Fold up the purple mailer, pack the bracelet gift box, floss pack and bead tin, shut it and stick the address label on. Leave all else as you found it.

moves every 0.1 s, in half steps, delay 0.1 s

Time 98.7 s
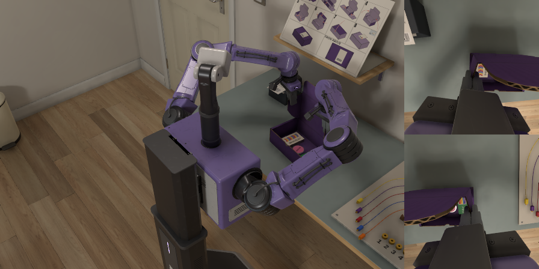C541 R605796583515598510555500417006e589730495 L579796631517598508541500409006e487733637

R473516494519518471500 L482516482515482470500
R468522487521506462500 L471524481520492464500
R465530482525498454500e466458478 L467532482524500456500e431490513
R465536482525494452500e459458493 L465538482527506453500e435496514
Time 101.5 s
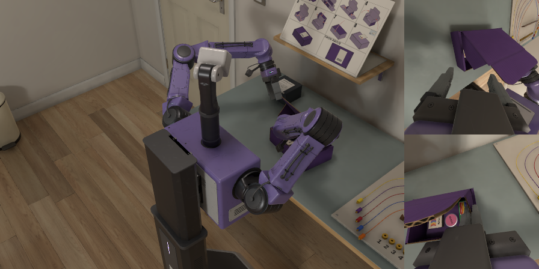C541 R594806579563570534547501412005e574715496 L562793635526579444518439423082e466743648

L504518493436452529500
L504520493436452529500
L505518495436452529500
L507518495436452529500
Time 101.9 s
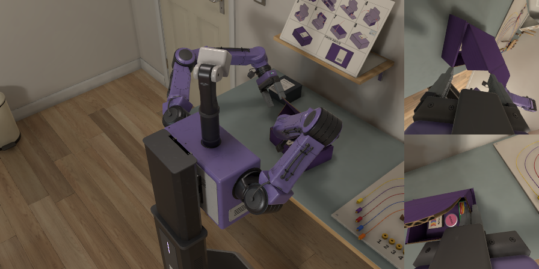C541 R594806579563570534547501412005e574715496 L563796633534557425550422462082e466749650

L507518497436452529500
L509518498436452529500
L511520494441456528500
L526522475454466521500
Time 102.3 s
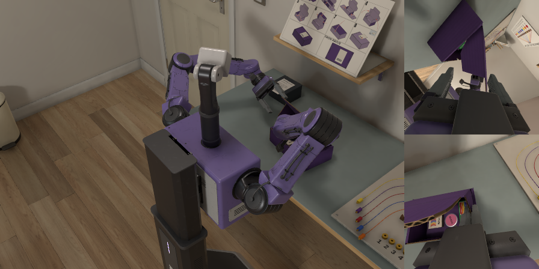C541 R594806579563570534547501412005e574715496 L564800633549533419568428512082e461756652

L539522453473478512500
L545518446487490505500
L539514451
L525508469
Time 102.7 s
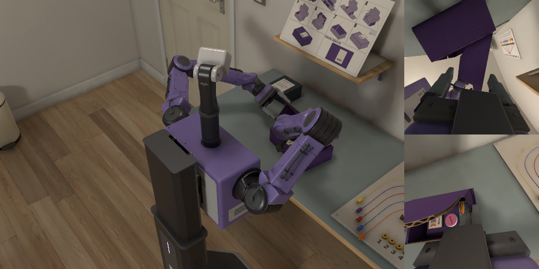C541 R594806579563570534547501412005e574715496 L570804626560521423571441539082e462759653

hold
hold
hold
R502502500500500500540 L500500500500500500474
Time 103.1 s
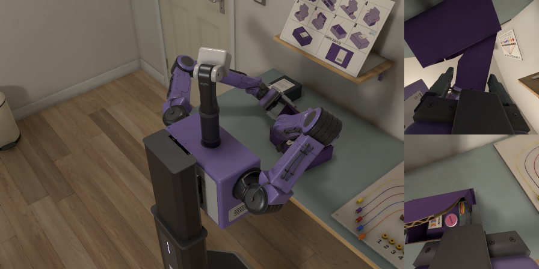C541 R594806579563570534547501412005e574715496 L573805622560520422571441539082e465759652

R502502500500500500540
R502502500500500500533
hold
R498496498 L500502500502500500500
